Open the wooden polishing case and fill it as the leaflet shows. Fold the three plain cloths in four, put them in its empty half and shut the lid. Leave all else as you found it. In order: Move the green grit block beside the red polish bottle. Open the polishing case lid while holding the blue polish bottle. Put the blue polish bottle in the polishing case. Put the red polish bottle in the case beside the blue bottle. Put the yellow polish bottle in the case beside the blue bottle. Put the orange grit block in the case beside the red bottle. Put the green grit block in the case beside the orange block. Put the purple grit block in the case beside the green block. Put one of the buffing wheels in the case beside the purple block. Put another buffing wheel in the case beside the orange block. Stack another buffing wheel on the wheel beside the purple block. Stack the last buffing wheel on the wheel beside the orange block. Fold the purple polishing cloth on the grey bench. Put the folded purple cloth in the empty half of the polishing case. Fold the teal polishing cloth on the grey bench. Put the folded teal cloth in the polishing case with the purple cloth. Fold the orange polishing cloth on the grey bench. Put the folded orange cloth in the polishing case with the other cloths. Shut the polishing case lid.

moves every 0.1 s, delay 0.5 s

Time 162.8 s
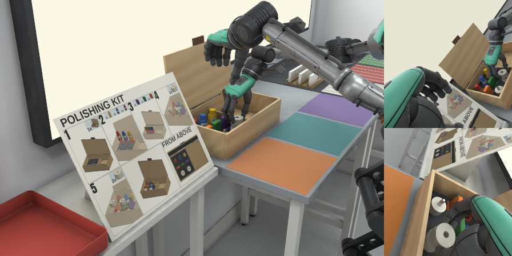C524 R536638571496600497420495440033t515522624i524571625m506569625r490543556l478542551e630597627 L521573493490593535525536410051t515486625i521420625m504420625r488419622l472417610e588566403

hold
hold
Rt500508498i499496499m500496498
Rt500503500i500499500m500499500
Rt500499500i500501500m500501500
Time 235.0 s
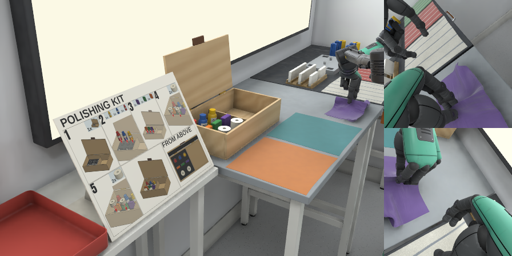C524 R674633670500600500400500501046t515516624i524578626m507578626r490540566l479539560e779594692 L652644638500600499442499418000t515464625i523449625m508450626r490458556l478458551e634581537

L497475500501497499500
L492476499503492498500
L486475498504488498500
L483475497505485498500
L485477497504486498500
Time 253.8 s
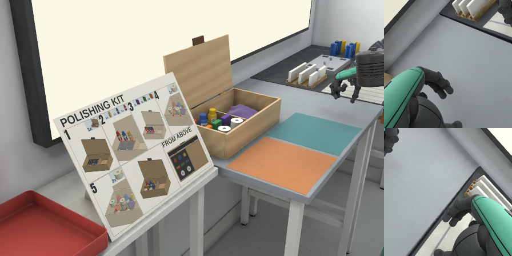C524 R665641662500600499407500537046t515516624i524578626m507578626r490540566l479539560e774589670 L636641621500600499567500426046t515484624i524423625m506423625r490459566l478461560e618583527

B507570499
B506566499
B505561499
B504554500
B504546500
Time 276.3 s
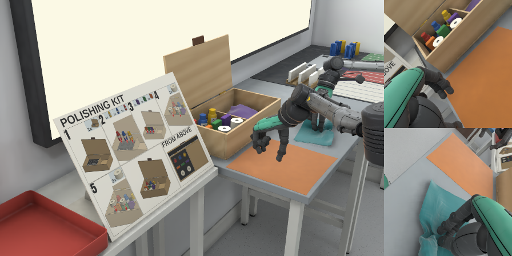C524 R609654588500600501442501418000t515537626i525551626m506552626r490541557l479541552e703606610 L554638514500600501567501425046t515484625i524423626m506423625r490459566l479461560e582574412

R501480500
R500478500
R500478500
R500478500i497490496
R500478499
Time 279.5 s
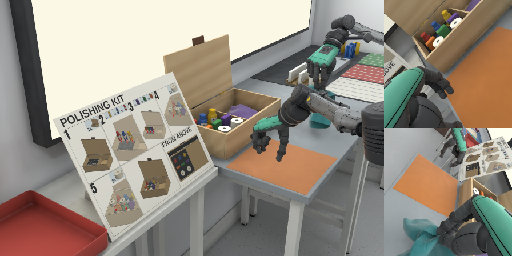C524 R606615588496600498433496426000t515540625i525550626m507551626r490543556l478542551e700595615 L554638514500600501567501425046t515484625i524423626m506423625r490459566l479461560e582574412

R498467490505483497500
R498467489504483498500e472478495
R498468489504483498500e476471496
R499468489504484497500e481465497
R499474491504487498500e487466498
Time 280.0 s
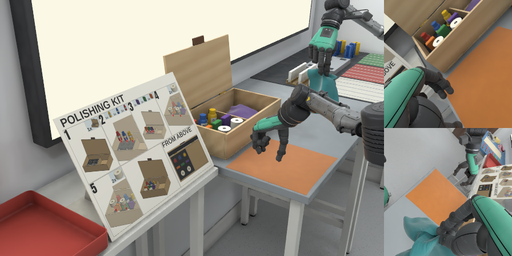C524 R605599583500600505456505410000t515540625i525550626m507552626r490543556l478542551e684588614 L554638514500600501567501425046t515484625i524423626m506423625r490459566l479461560e582574412

R499481494503491499500e492473498
R500490497502495499500e497485499
hold
hold
hold
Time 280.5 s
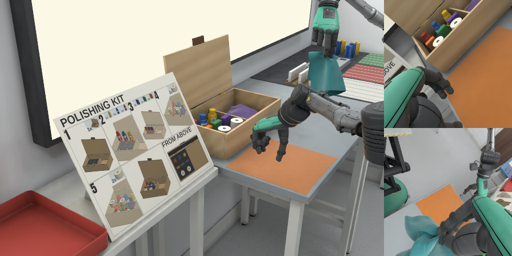C524 R604583579502599513483513402000t515540625i525550626m507552626r490543556l478542551e673574612 L554638514500600501567501425046t515484625i524423626m506423625r490459566l479461560e582574412

hold
hold
hold
hold
hold
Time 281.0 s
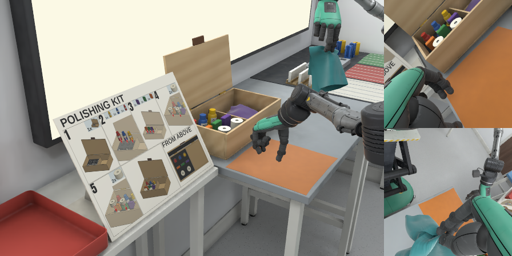C524 R604581578502599515487515402000t515540625i525550626m507552626r490543556l478542551e672570612 L554638514500600501567501425046t515484625i524423626m506423625r490459566l479461560e582574412

hold
R501499497 L501497503500502497500t500499500i500501500m500501500
R501499494e502496501 L502494507501503493500
R502499491 L504490512503505489500e495494506
R503500489 L505488514505507486500t500499500i500501500m500501500
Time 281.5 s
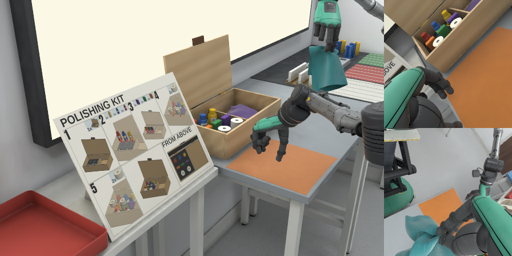C524 R604581578502599514487515402000t515540625i525550626m507552626r490543556l478542551e672570612 L554638514500600501567501425046t515484625i524423626m506423625r490459566l479461560e582574412

R503500487 L505485516505508485500
R503500487 L505486516505508484500t500498500i500501500
R503499487 L505485517505507484500m500501500
R503500487 L505485517506507484500i500501500
R503500486 L506486517505507484500t500499500i500501500m500502500
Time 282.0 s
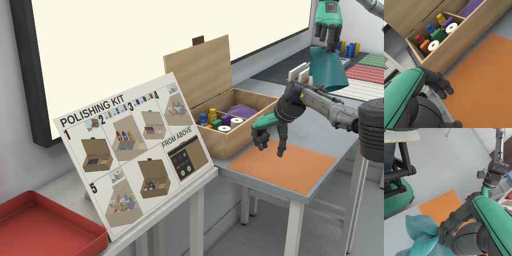C524 R605581574502599515487515402000t515540625i525550626m507552626r490543556l478542551e673569612 L556634519516599504560494420044t515483625i524424626m506424625r490459566l479461560e580572414

R503500487 L506487517505508484500t500498500m500501500
R503499487 L506487517505508484500i500502500m500501500
R503500487499500500500 L506487517505508484500i500501500
R504500487 L506487518505507484500i500502500m500502500
R504500488 L507488518505507485500
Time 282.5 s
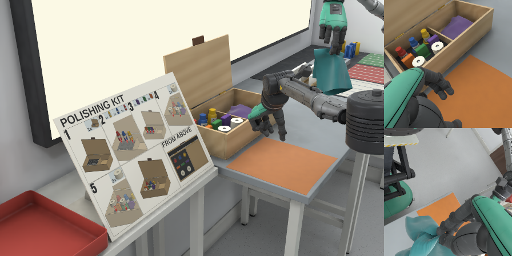C524 R606581568502599515487515402000t515540625i525550626m507552626r490543556l478542551e672569612 L560627527543590508546486412041t515481625i524425626m506426625r490459566l479461560e576572420

R503500490 L510490519506508485500m500501500
R502500492 L513493520506508484500t500499500m500501500
L514495522505508484500e493509527
R500499498 L514496522504507484500t500498500i500501500
R500499500 L515496522505507485500
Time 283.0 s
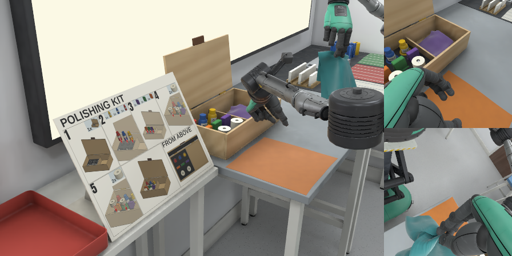C524 R608581562502599514487514402000t515540625i525550626m507552626r490543556l478542551e671570611 L563620535564576508531483406037t515480625i524427626m506427625r490459566l479461560e572575431

R500499500 L516497521505507484500
L516497521505508484500
L516496522505508484500m500501500e503522533
L516496522505508485500e506525534
L516497522505507485500i500501500e508526534
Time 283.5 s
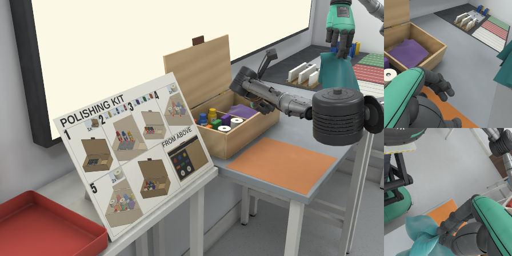C524 R608581560502599514487514402000t515540625i525550626m507552626r490543556l478542551e670570611 L571617546583555504514486402035t515478625i524428626m506428625r490459566l479461560e569581444

L516497522505507484500e510524536
L516497521505507485500e511522537
L514497518504507487500e512517532
L511498513503505491500e510512524
L506499507501502495500
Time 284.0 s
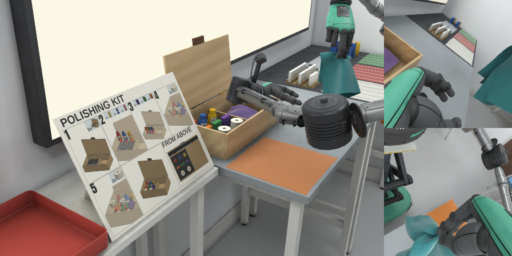C524 R608581560502599514487514402000t515540625i525550626m507552626r490543556l478542551e670570611 L580614557596529494496494400034t515478625i524429626m506429625r490459566l479461560e571591460

L502499502
hold
L500499500500500500500
hold
hold
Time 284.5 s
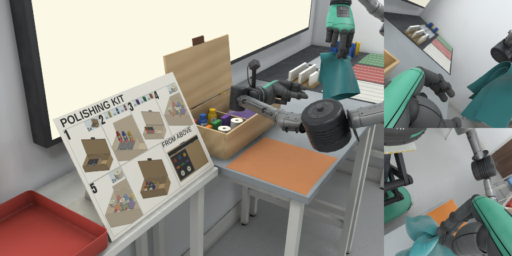C524 R608581560502599514487514402000t515540625i525550626m507552626r490543556l478542551e670570611 L585612564598513487487500401033t515478625i524430626m506429625r490459566l479461560e576599474

hold
hold
L503501500500502500500t500498500m500501500
L507502500500504499500t500497500i500502500m500502500e504505508
L512503501500507499500t500494499i500503500l500500499e508507514
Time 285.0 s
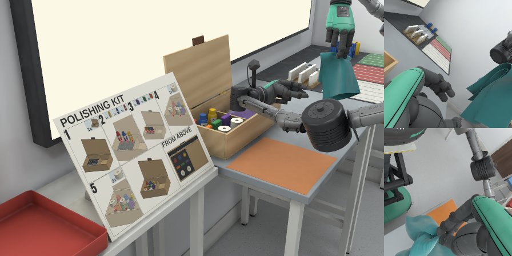C524 R608581560502599514487514402000t515540625i525550626m507552626r490543556l478542551e670570611 L585612564598512487487500401033t515478625i524430626m506429625r490459566l479461560e576599474

L515503502500509498500t500497500m500502500e510508517
L517503502499510498500t500495499
L517505502499510498500t500499500i500502500m500503500l501500500
L516503501500509499500t500496499i500503499m500502499
L515503500500508499500t499500500i500502500m500502500
L513502498t500501500
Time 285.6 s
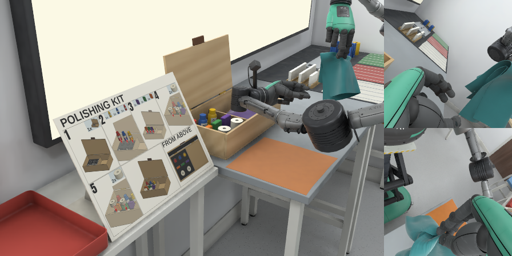C524 R608581560502599514487514402000t515540625i525550626m507552626r490543556l478542551e670570611 L589613564597511479479500402027t515473624i524432626m506431625r490459566l478461559e578601478

L512501497t500501500m500501500
L511501496t500497500i500502500
L510500496t500499500i500501500m500501500
L508501497t500497500i500502500m500501500
L506500498t500501500i500499500
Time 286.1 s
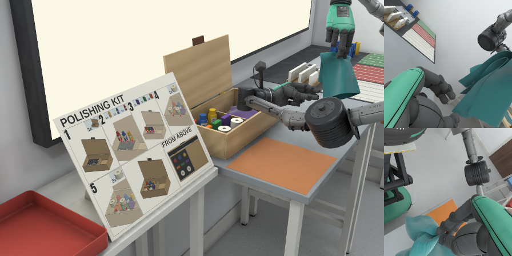C524 R608581560502599514487514402000t515540625i525550626m507552626r490543556l478542551e670570611 L596615563594508466466500406022t515471624i524435625m506434625r490459566l479461559e581602484

L504500499i500499500
Li500499500
hold
hold
hold
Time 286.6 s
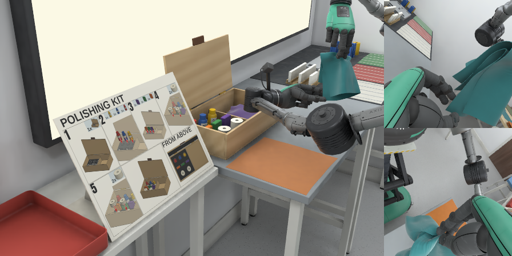C524 R608581560502599514487514402000t515540625i525550626m507552626r490543556l478542551e670570611 L601615562594508466466500406018t515469624i524436626m506435625r490459566l479461559e581605480

L501499499t500496500i500506500m500504500
hold
L501499499t500496500m500504500
Lt500496500i500506499m500504500
Li500506500m500504500
Lt500497500m500504500
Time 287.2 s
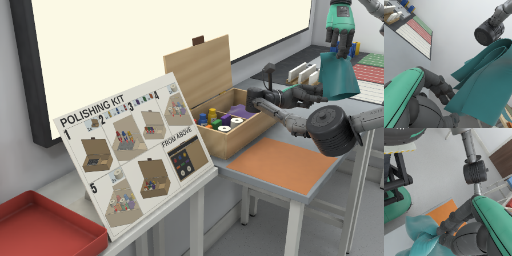C524 R608581560502599514487514402000t515540625i525550626m507552626r490543556l478542551e670570611 L601615562594508466466500406019t515470624i524436626m506436625r490459566l479461559e581605479

Lt500496500i500505500m500504500
Lm500504500
Lt500496500i500505499m500504500
Lt500496500i500505499m500505500
Lt500495500m500505500
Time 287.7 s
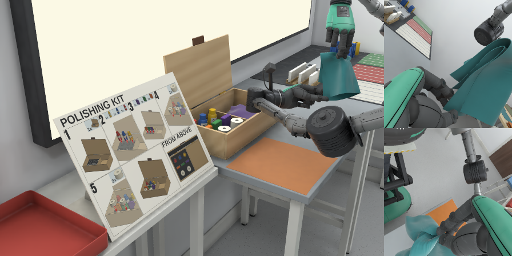C524 R608581560502599514487514402000t515540625i525550626m507552626r490543556l478542551e670570611 L601615561594508466466500406005t515464624i524446626m506443625r490459566l479461559e581605479

Lt500494500m500506500
Lt500496499m500504499
L501499500t501491497i498504499m500504498
Lt501486495i497506498m499505497r500500497l500500498
Ll501500497
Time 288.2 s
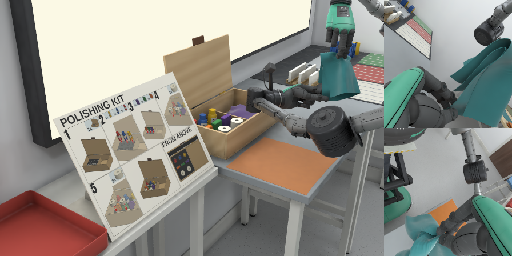C524 R608581560502599514487514402000t515540625i525550626m507552626r490543556l478542551e670570611 L601615561594508466466500406000t515463626i525450626m506448626r490459566l479461559e581605479

hold
Lr500500497l501499497
hold
Lr500500497l500500498
R501499501 L500499500r500500497l500500498
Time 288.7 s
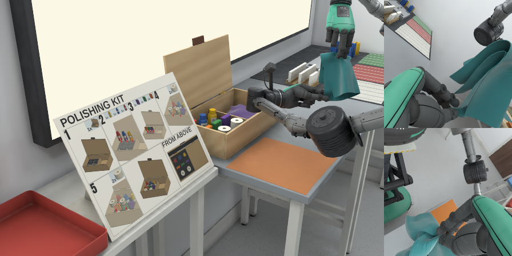C524 R608581560502599514487514402000t515540625i525550626m507552626r490543556l478542551e670570611 L602615561594508466466500406000t514462625i524450626m506450626r490460563l479461557e581605479

R502499503500503500500 L498497499500497500500l500500498
R503499507500506501500 L496493498500493501500r500499497l500499498
R504499510499509501500 L494490497500490502500l500499498
R504499513499511501500 L493488496500488502500
R505499514498512501500 L492488496500487502500r500499499l500499499
R505499515498512501500 L492488496500486502500e493497469
R505498514499512501500 L492488496500486502500r499499499l500499499
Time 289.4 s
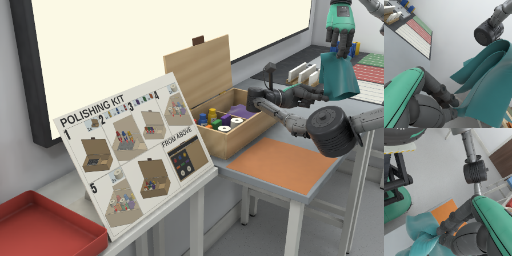C524 R609581561503599514485514402000t515540625i525550626m507552626r490543556l478542551e672570612 L601614561595508468468500405000t514462625i524450626m506450626r490460559l479460553e580606476

R505498514499512500500 L493488495500486502500r499499499
R506498514499512501500e519498506 L493488495500487502500
R505499514498512501500e520498506 L493487496500487502500
R505499514499512501500 L492487496500487502500
R505499514499512501500 L493488496500487503500r500499500
